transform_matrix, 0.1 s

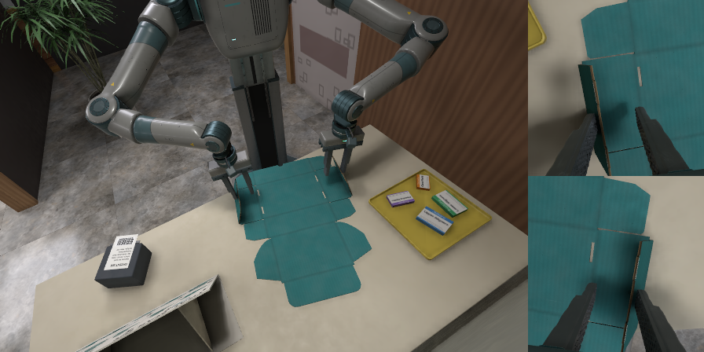R 545 -164 76, 0 9 -100, 0 -100 -9, 50. L 544 168 75, 1 -9 -100, 0 -100 9, 50. Base. Camera 1138 -107 790, -67 3 -74, 20 97 -14
right matrix: 1.000 0.003 0.003 0.545 0.003 -0.996 0.088 -0.164 0.003 -0.088 -0.996 0.076; gripper: 0.050
left matrix: 1.000 0.000 0.006 0.544 0.001 -0.996 -0.089 0.168 0.006 0.089 -0.996 0.075; gripper: 0.050
base: 0.000 0.000 0.000

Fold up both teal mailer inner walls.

right matrix: 1.000 0.003 -0.001 0.545 0.003 -1.000 0.010 -0.202 -0.001 -0.010 -1.000 0.048
left matrix: 1.000 0.001 -0.001 0.544 0.001 -1.000 -0.008 0.206 -0.001 0.008 -1.000 0.047
